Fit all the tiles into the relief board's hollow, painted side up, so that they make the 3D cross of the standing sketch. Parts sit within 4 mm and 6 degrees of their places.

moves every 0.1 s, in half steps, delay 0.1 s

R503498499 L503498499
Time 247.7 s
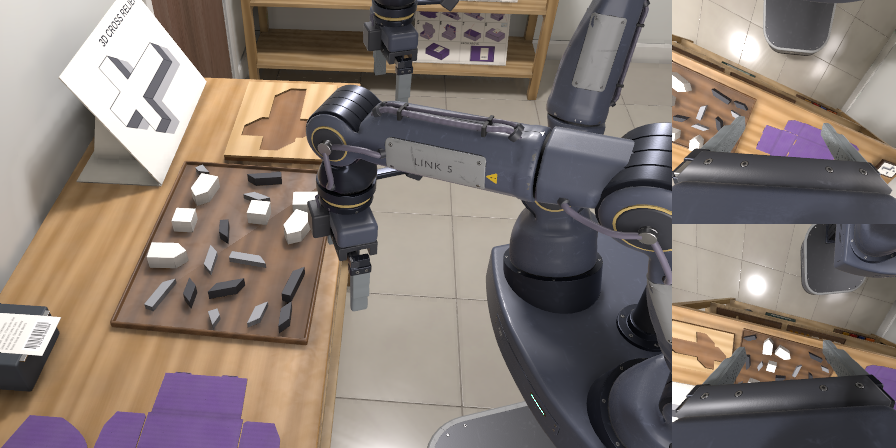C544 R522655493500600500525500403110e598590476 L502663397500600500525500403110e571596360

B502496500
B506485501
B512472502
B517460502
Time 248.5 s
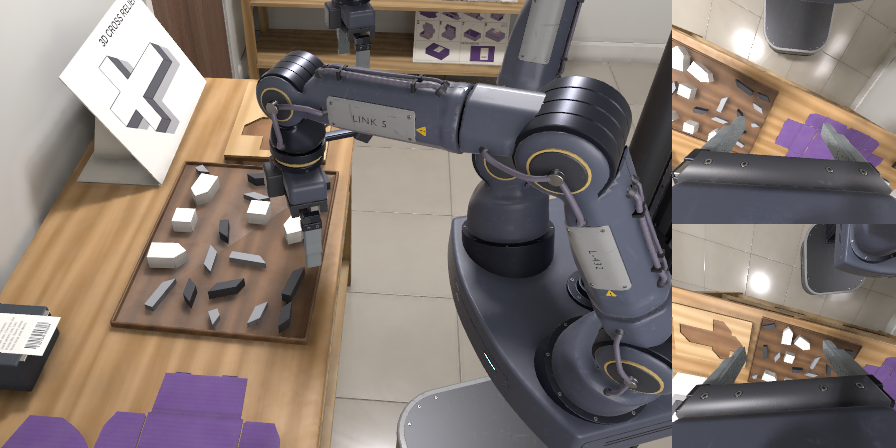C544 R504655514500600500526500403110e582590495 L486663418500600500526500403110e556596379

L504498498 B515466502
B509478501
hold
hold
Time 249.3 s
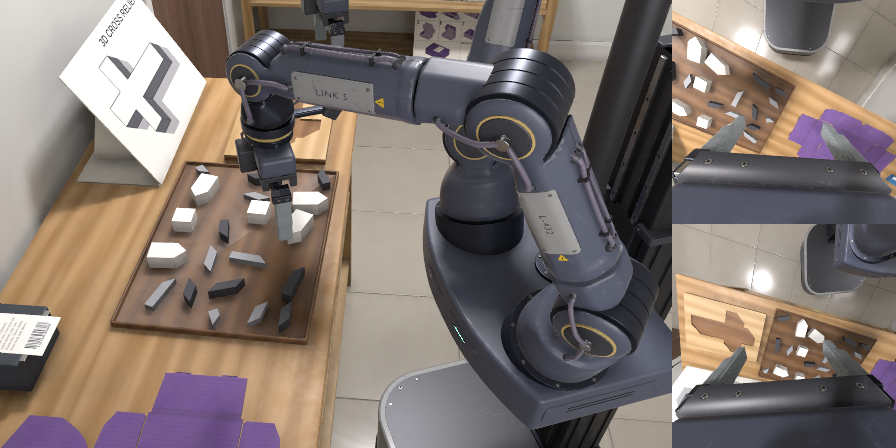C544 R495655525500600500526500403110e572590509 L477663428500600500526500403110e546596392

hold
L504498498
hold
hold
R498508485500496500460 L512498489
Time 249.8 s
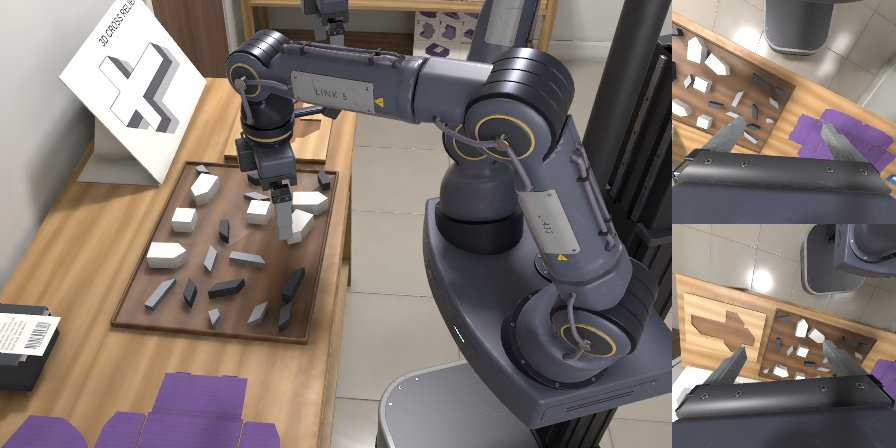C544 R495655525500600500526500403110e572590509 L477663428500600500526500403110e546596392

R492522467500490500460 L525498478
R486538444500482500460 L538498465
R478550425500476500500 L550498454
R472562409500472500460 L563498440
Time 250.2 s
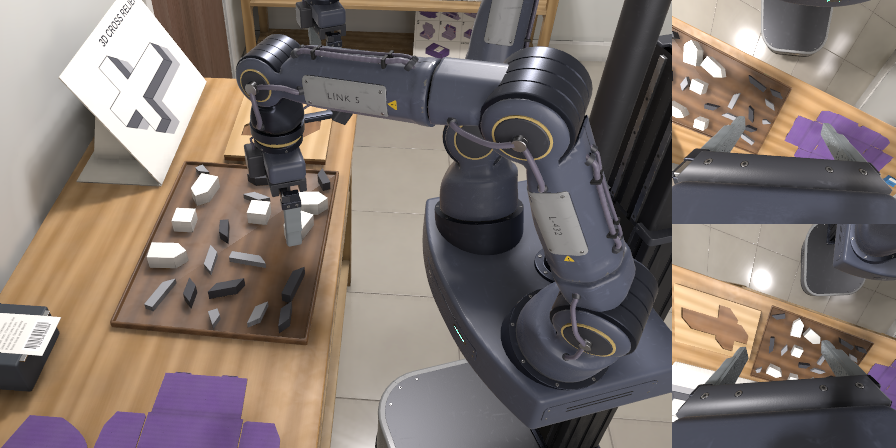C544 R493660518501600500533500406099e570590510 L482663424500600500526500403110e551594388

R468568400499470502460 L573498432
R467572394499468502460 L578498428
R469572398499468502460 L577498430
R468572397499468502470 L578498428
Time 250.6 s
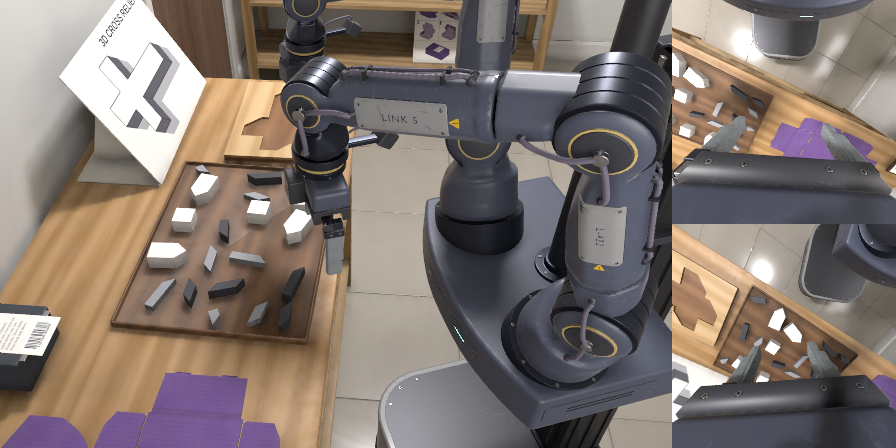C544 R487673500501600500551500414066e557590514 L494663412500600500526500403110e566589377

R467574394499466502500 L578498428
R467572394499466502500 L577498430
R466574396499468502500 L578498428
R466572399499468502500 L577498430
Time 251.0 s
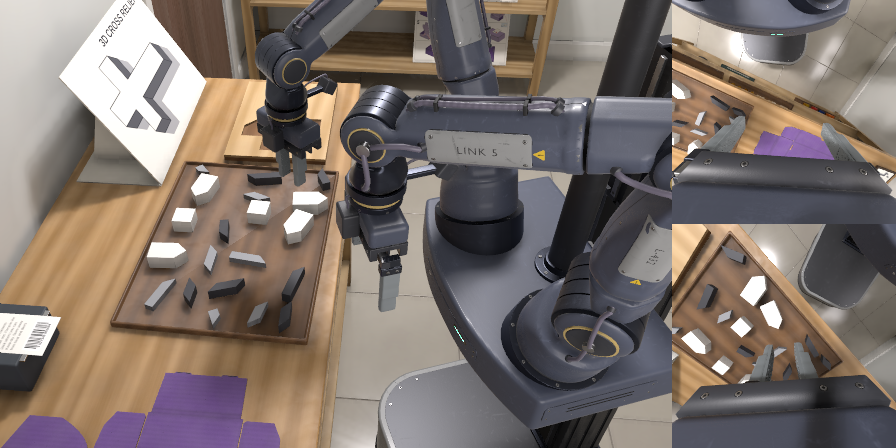C544 R478692474501600500573500432029e534595513 L513663394500600500526500403110e585589365

R466570399499468502500 L576498432
R464574395499468502500 L578498428
R465572398499468502500 L578498428
R469564410499470502500 L578498428
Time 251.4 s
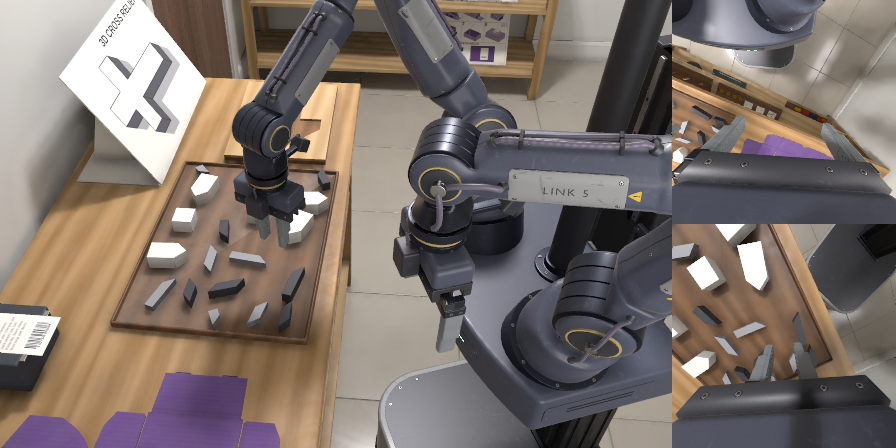C544 R470708452501600500587500451029e510604502 L529663379500600500526500403110e604594357

R474554425499476502500 L576498432
R479538447499482502500 L565498441e568538486
R486528465499488502500 L553498453
R493520484 L537498467
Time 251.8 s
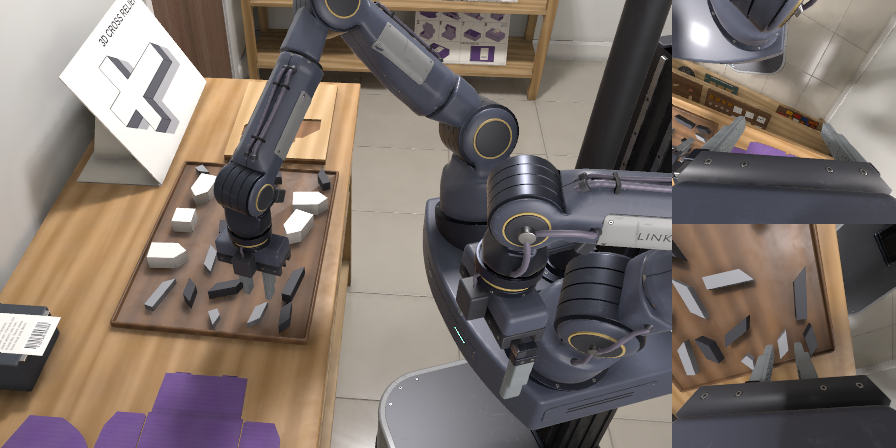C544 R465720435501600500595499469029e496615490 L545663364500600500526501403110e623603353

R499516497 L524498480
R499510502 L513498491
R499506502
hold
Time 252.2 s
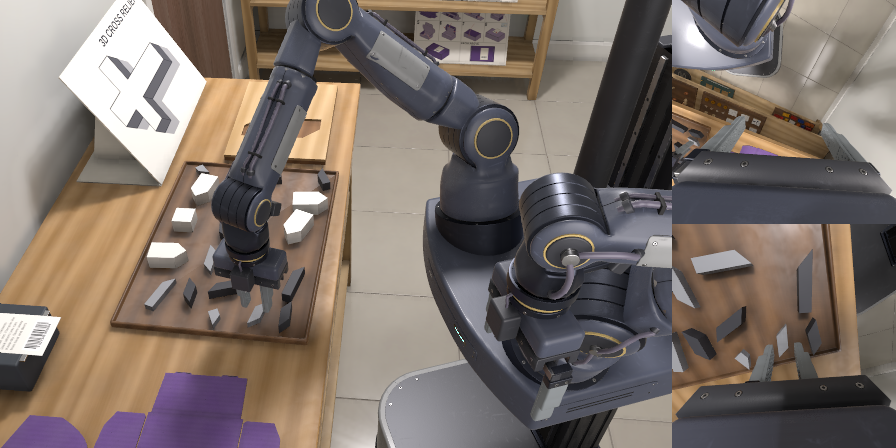C544 R464724432500600500596500471029e494618487 L551663359500600500526500403110e629606353

hold
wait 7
R502498504 L503498502
hold
hold
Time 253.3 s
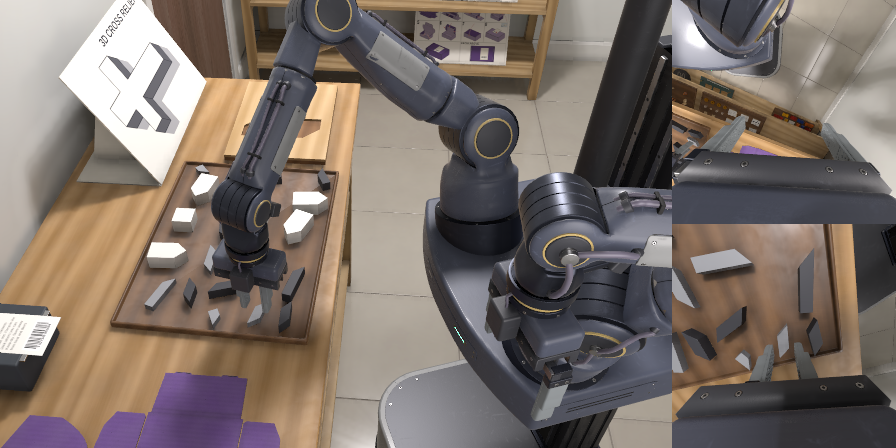C544 R464724433500600500596500471029e494618487 L550663359500600500526500403110e628606353

R502498501
hold
R502500501
R502506501500498500500
R501514503
R501522503e487518501
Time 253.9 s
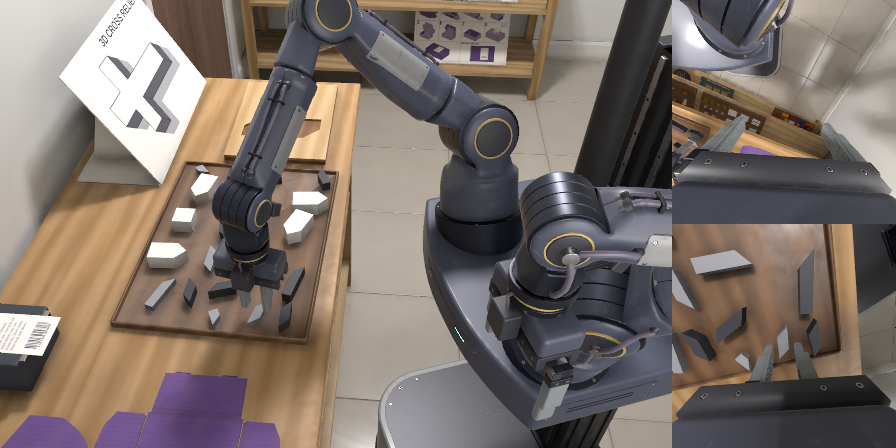C544 R464725433500600500596500471029e494618487 L551663359500600500526500403110e629606353

R501526503e487520499
R502522501 L501498503
R500512500
L502498501
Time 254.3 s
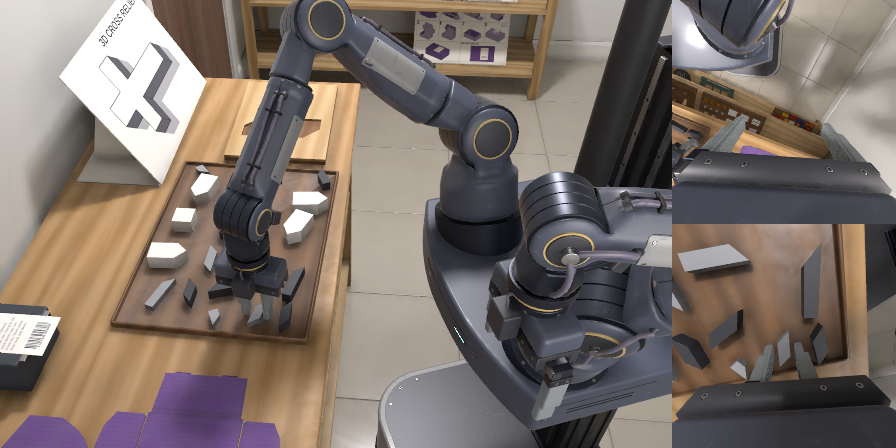C544 R464730433500600500596500472029e492621487 L551663359500600500526500403110e628607353

hold
R502498501500500500480
hold
hold
hold
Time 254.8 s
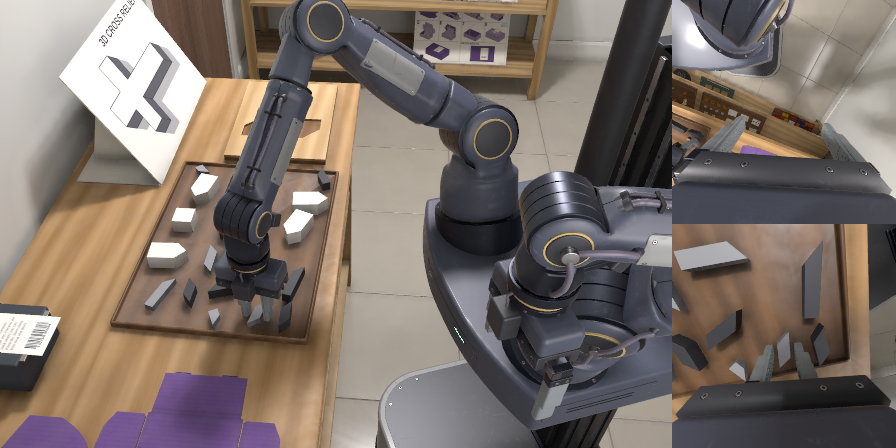C544 R464730433500600500596500472023e491622487 L551663359500600500526500403110e628607353

hold
hold
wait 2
R502488501
R502474501
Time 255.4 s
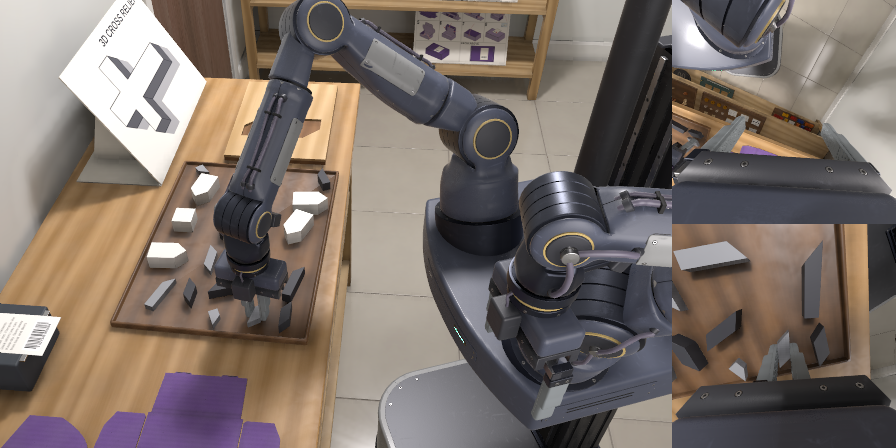C544 R464730433500600500596500472016e491622487 L551663359500600500526500403110e628607353

R502464501
R502460504
R504462519
R506470539500498500500
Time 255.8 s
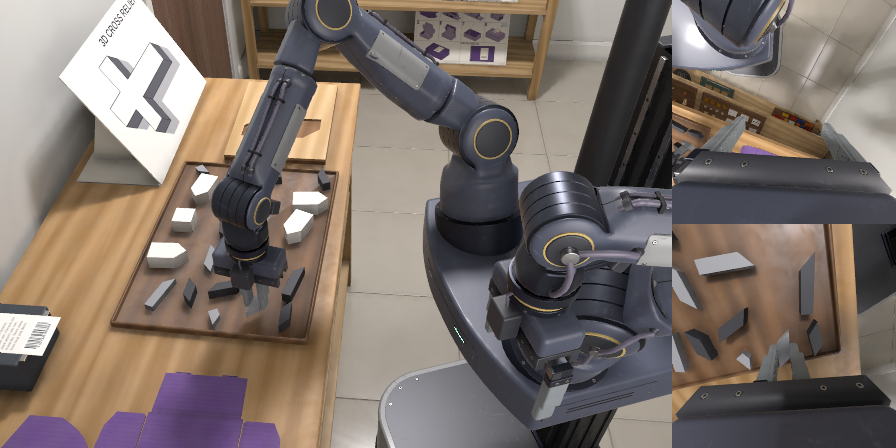C544 R464722434500600500596500472016e494618488 L551663359500600500526500403110e628607353

R511480566500496500500
R515486589500496500500
R518492610500496500500
R521494621500496500500
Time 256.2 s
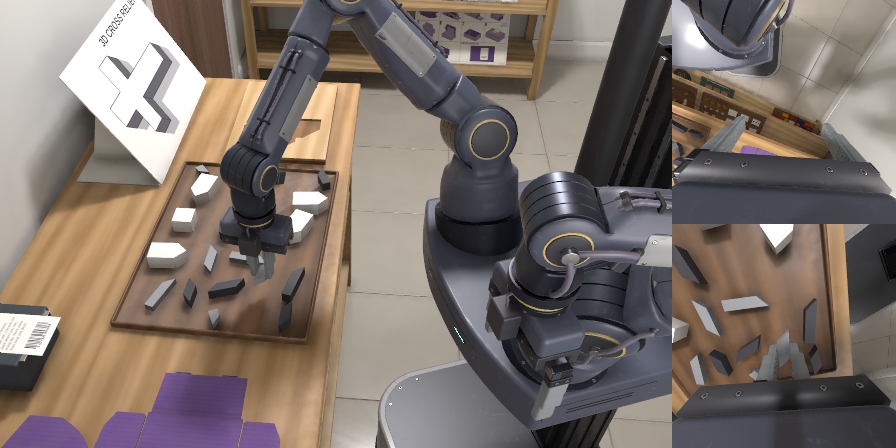C544 R466718450500600500597500474016e500612499 L551663359500600500526500403110e628607353

R520498626501496498500
R520498626501494498500
R520498623500494500500
R521498624500496500500
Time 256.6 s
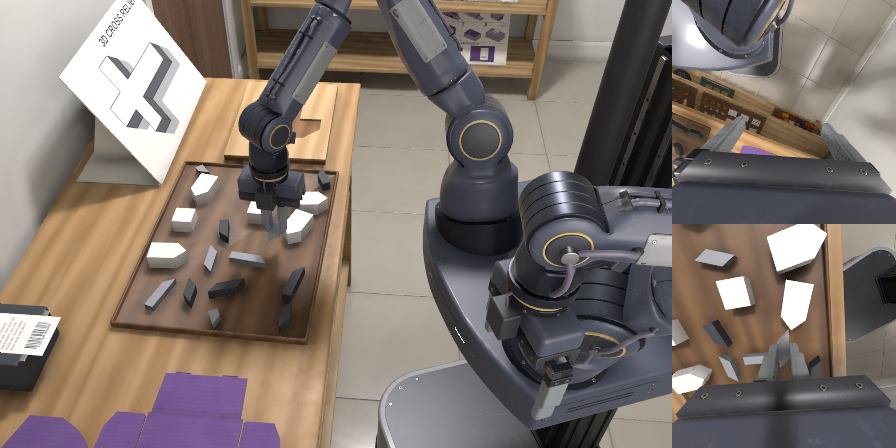C544 R470718477500600500598500478016e512607514 L550663359500600500526500403110e628607353

R520500626500496500500
R520500623500494500500
R520500626502494501500
R520498623502494501500e542496531
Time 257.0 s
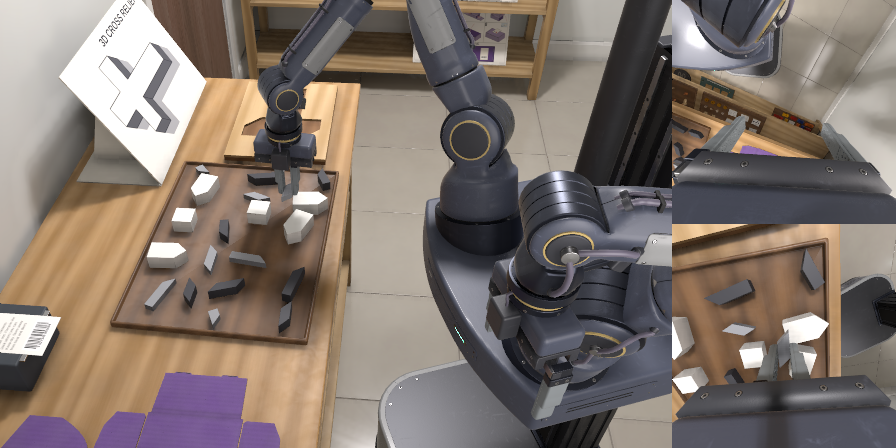C544 R475718505500600499598500482016e525603523 L551663359500600500526500403110e628607353

R520498626
R520500626501496498500
R519500625500494500500
R520500623500494500500
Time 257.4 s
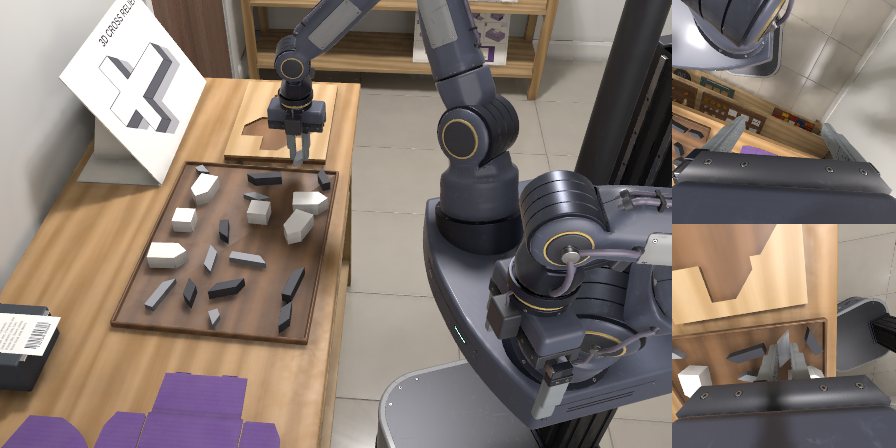C544 R479718532500600499599500485016e533603529 L551663359500600500526500403110e628606353

R521498624502494501500
R521498621502494501500
R518502610
R514508591501496498500
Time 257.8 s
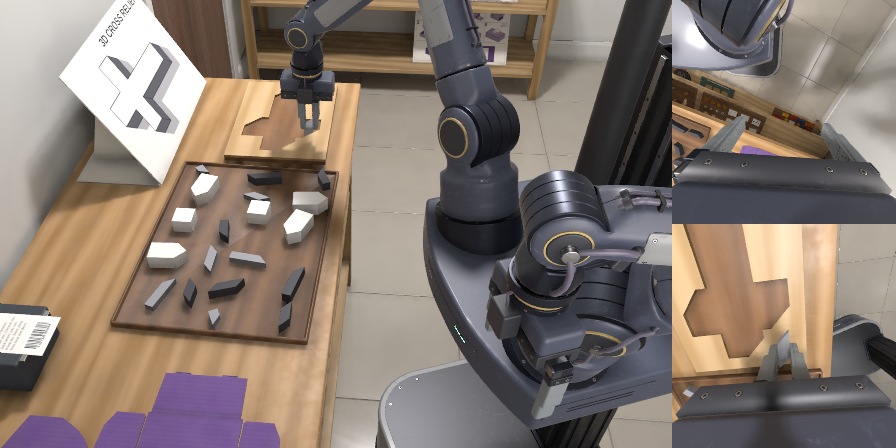C544 R483718559500600499599500489016e536606535 L551663359500600500526500403110e628606353

R511516566
R508524543502498501500
R504526519
R501522506
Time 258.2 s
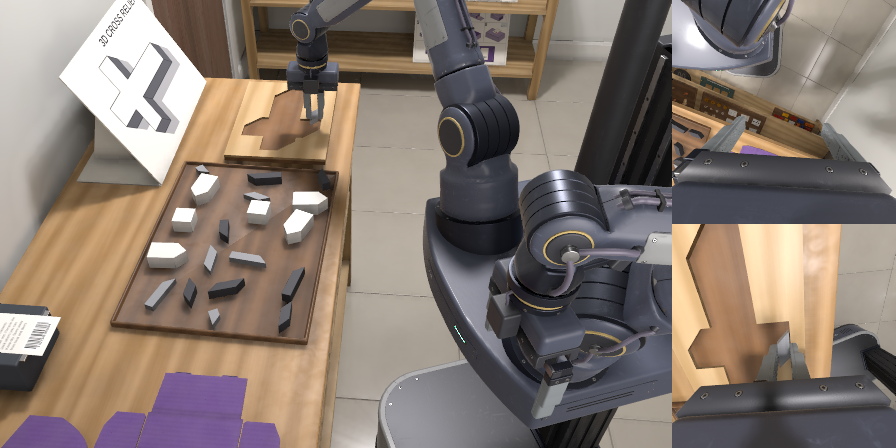C544 R486723573500600500600500491016e536612542 L551663359500600500526500403110e628606353

R500516500
R501508498
R501502498
hold
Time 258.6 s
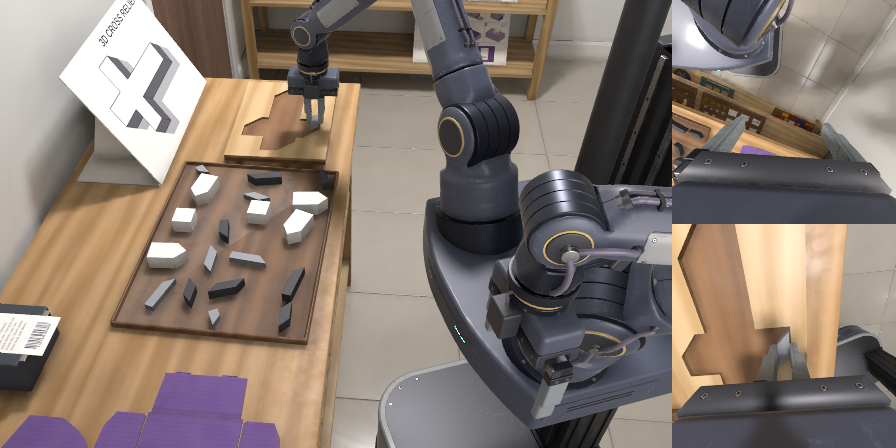C544 R485726573500600500600500491016e535614543 L551663359500600500526500403110e628606353

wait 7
R501498498
hold
hold
hold
R501500498
R501504498
R503510499
R503512499
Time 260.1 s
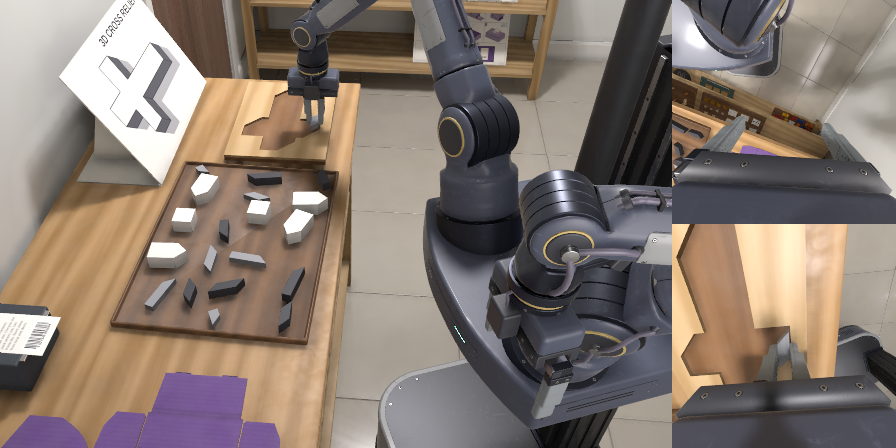C544 R485726573500600500600500491016e534614543 L551663359500600500526500403110e628606353

R503510499
R503506499
R503502499
R503502499
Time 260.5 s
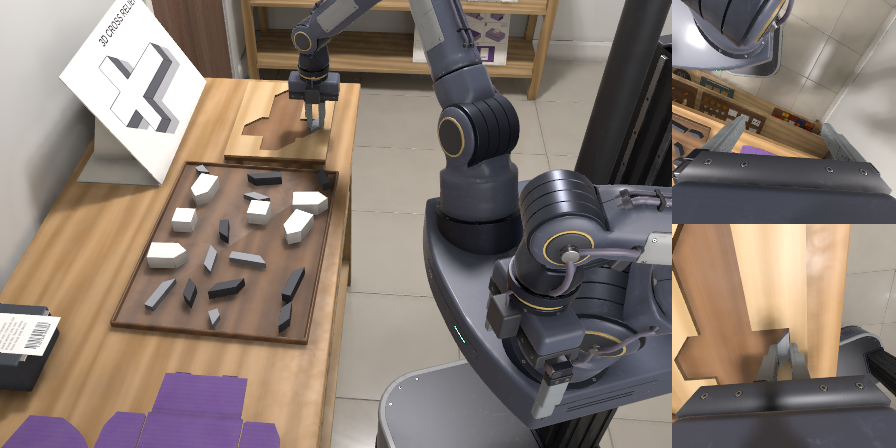C544 R486729573500600500600500491016e534615544 L551663359500600500526500403110e628606353

hold
hold
R501500498500500500510
hold
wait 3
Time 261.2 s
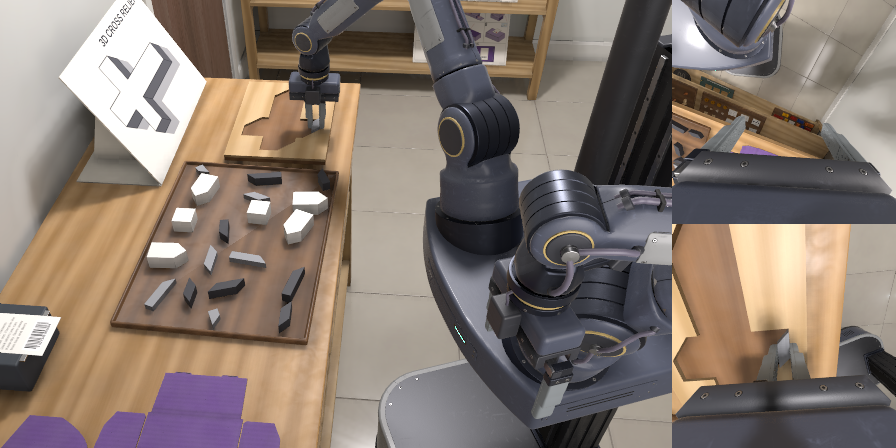C544 R486729573500600500600500491016e534615544 L551663359500600500526500403110e628606353

hold
hold
hold
R500480500
R500464496500498500503
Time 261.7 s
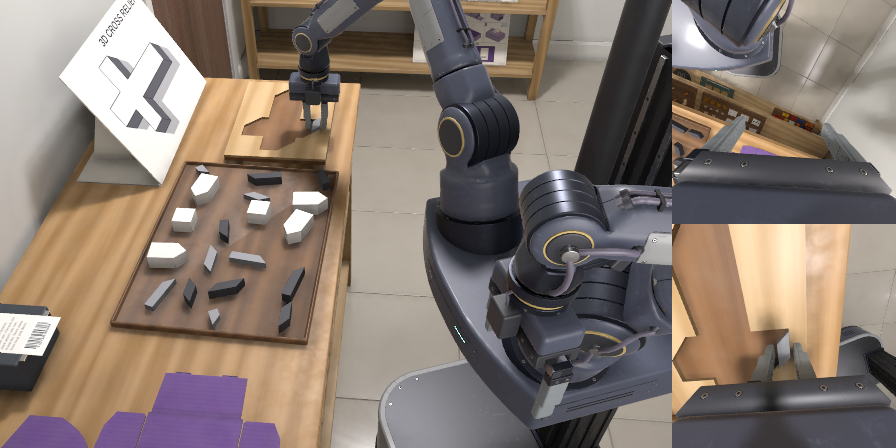C544 R486729572500600500600500491026e534615544 L551663359500600500526500403110e628606353

R497458482
R491462461500496500500
R480468433500494500500
R473478410500492500500
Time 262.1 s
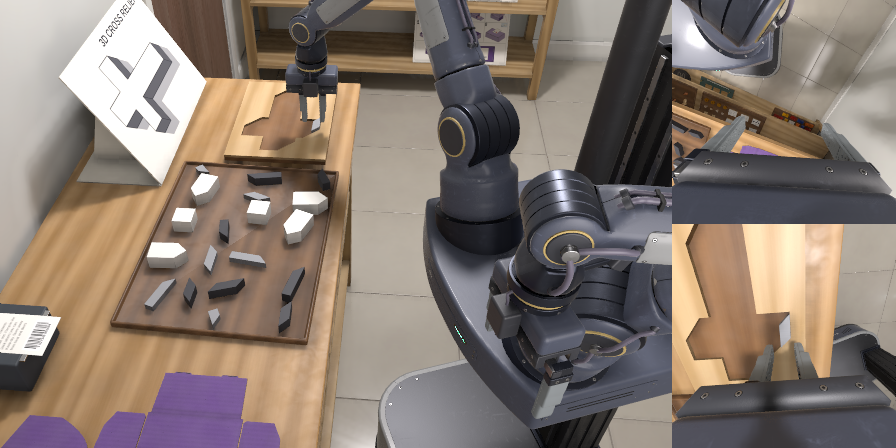C544 R484720567500600500600500494029e536610540 L551663359500600500526500403110e628606353

R469488391500490500500
R466494380500488500500e486488477
R465496375498488499500e481494481
R465498375498488499500e472498480
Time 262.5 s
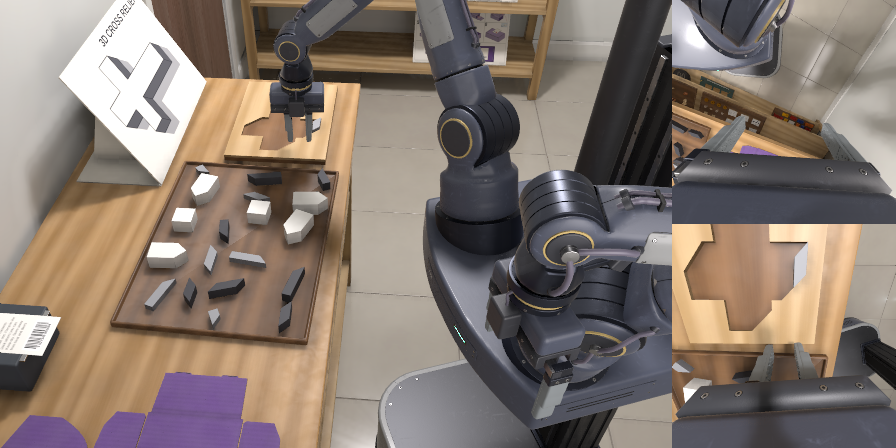C544 R477718542500600500600500502029e534606534 L551663359500600500526500403110e628606353

R465500375500488500500e463502479
R465500372500488500500
R465500372500488500500
R464498373499488502500
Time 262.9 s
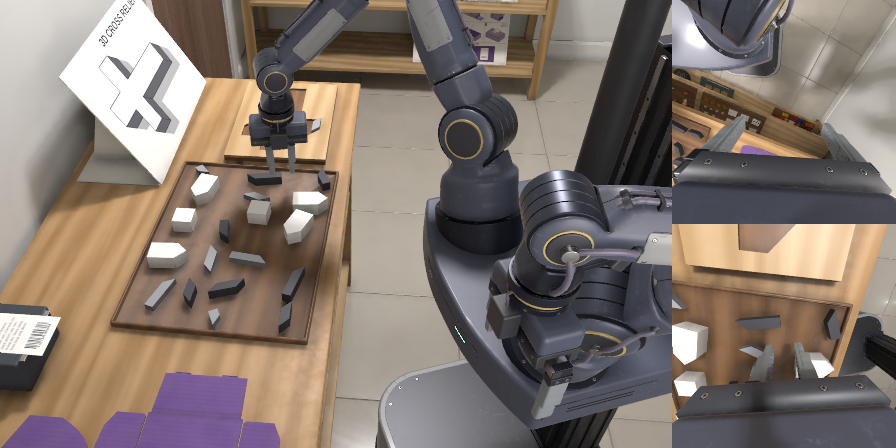C544 R470718518500600500600500510029e526606529 L551663359500600500526500403110e628606353

R464498373499488502500
R465498375498488499500
R465500372498488499500
R464500373500488500500
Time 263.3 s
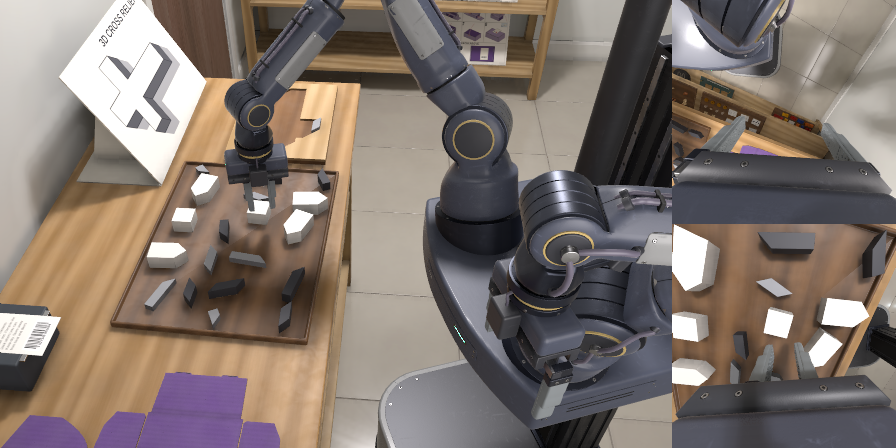C544 R461718486501600500598499520029e513610522 L551663359500600500526500403110e628606353

R464498376499488502500
R465498372499488502500
R465498372499488502500e442540431
R466498380500488500500
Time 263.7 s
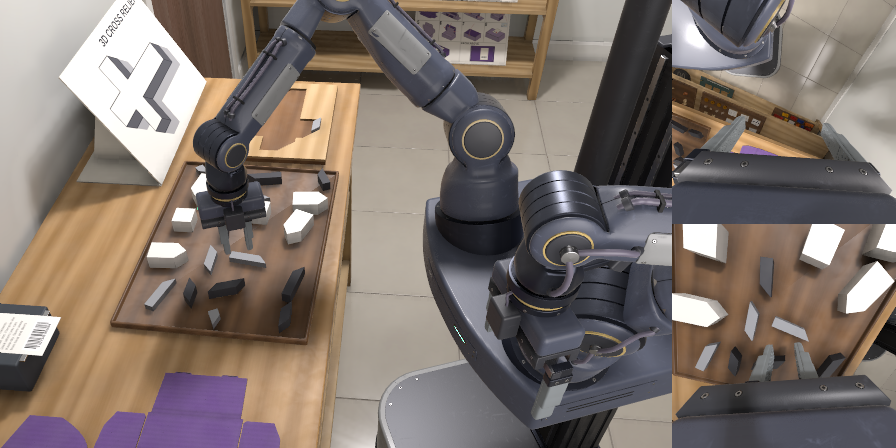C544 R452718459500600500596500529029e499616508 L550663359500600500526500403110e628606353

R470502389500490500500
R475506411499492502500
R481512436499494502500
R487520457499496502500
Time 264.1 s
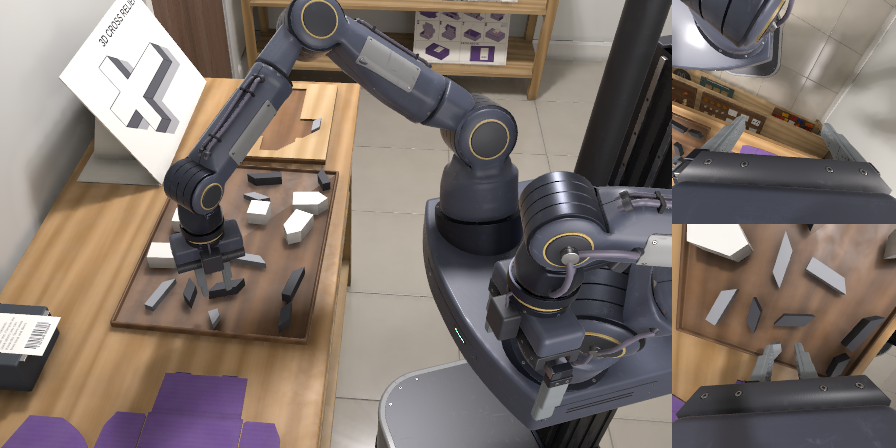C544 R446719436501600500594499535029e489625493 L551663359500600500526500403110e628606353

R496522481
R500518496
R502512501
R501506503
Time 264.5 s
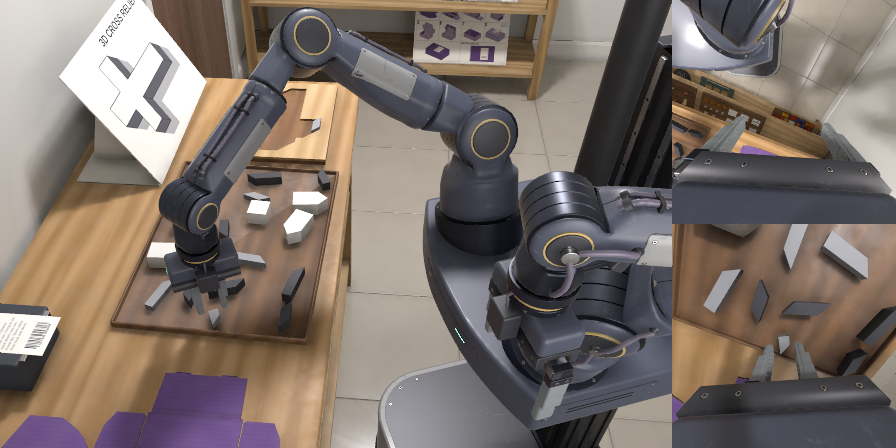C544 R445724432500600500593500536029e487629487 L551663359500600500526500403110e629607353

R501502503
hold
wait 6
R501504506500498500500
R500512507
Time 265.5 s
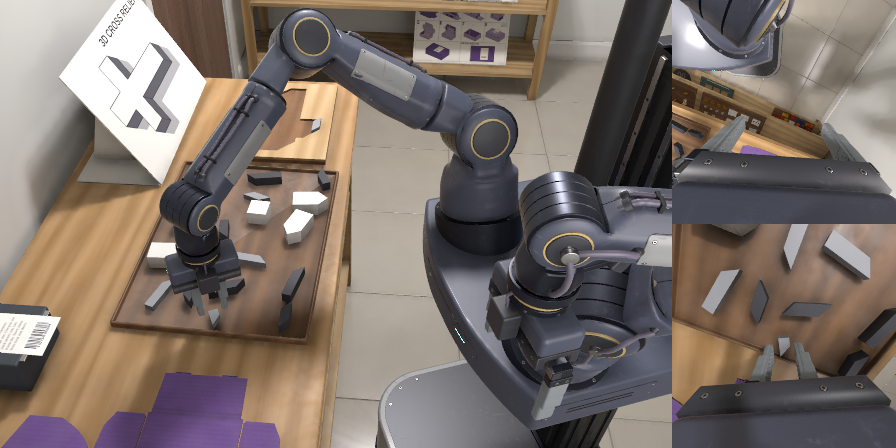C544 R445725432500600500593500536029e486629487 L551663359500600500526500403110e629606353

R501522506500498500500
R502526501
R502520501
R502510501
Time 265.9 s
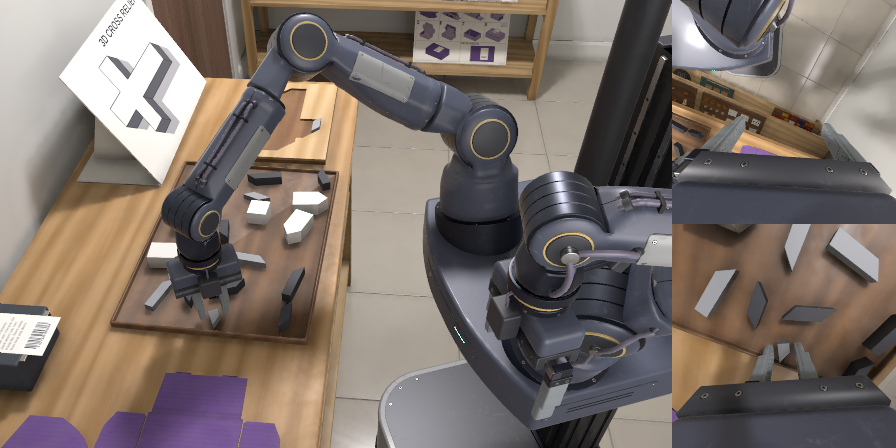C544 R445728433500600500593500538029e485631487 L551663359500600500526500403110e628606353

hold
R502500501
R502500501500500500480
hold
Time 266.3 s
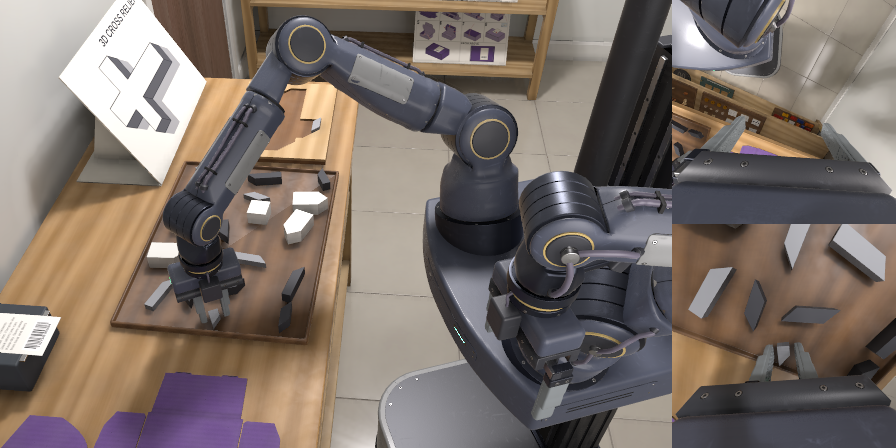C544 R445730433500600500593500538029e485632487 L551663359500600500526500403110e629607353

hold
hold
hold
hold
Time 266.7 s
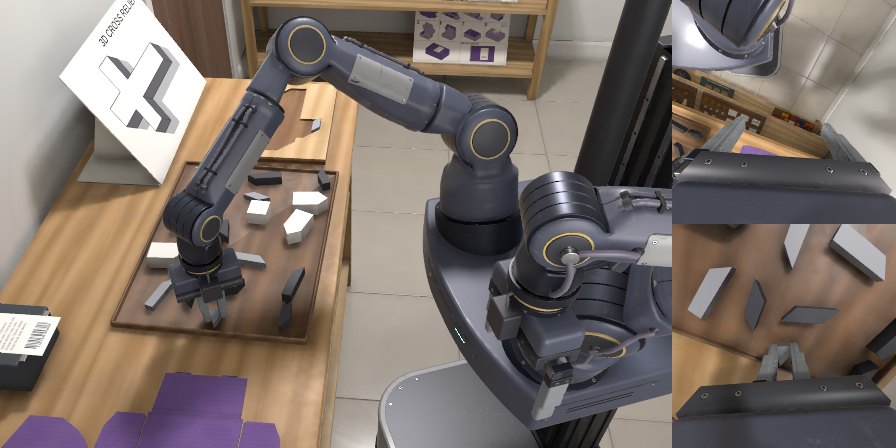C544 R445731433500600500593500538016e485632487 L551663359500600500526500403110e629607353

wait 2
R499486502
R500474500
R502462501
R504458505
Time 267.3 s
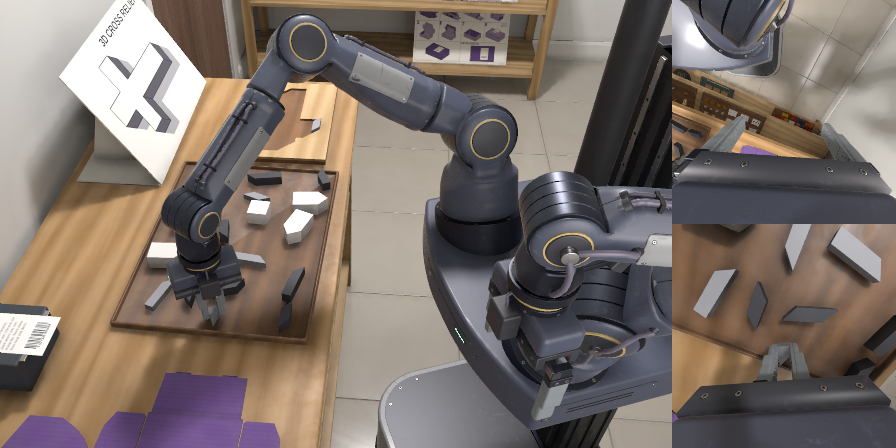C544 R444728433500600500593500538016e486631487 L551663359500600500526500403110e629606353

R506462518498502499500
R509472539500504500500
R514478568500508500500
R521484591500510500500e530470568
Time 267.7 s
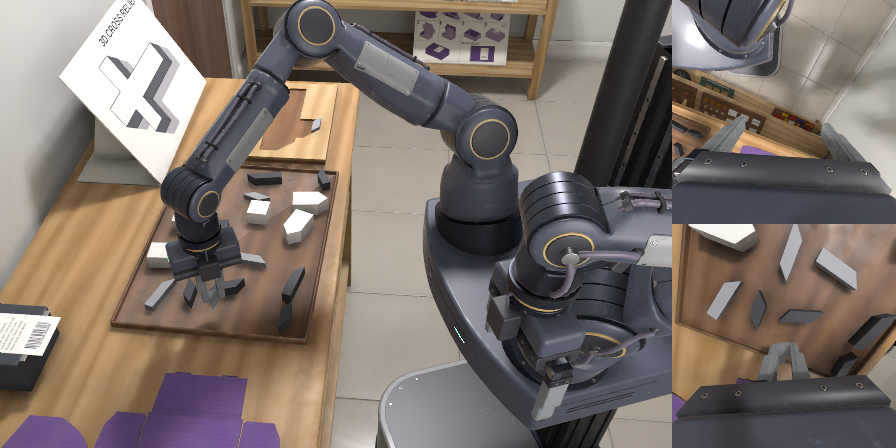C544 R445720437500600500593500536016e489626492 L551663359500600500526500403110e629606353

R524490612500512500500
R527496623500512500500
R528498628500514500500
R528498626501514498500
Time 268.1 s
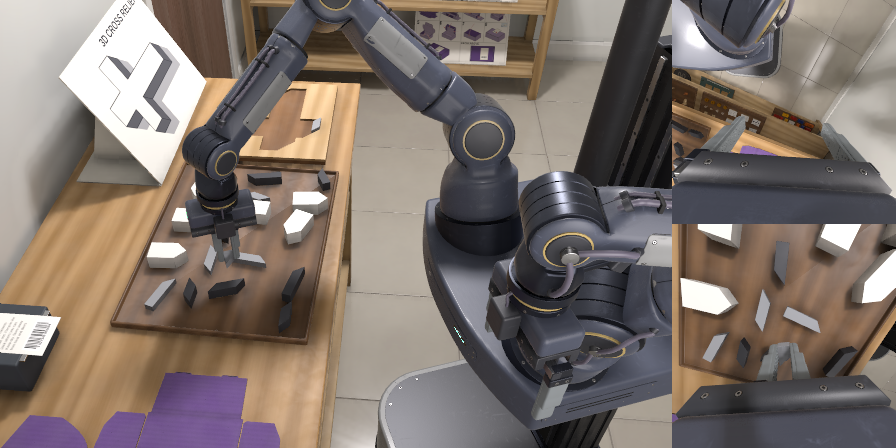C544 R450718460499600500596501528016e498618508 L551663359500600500526500403110e628607353

R527498627501514498500
R527500623500512500500
R529500627500512500500
R528498628500514500500
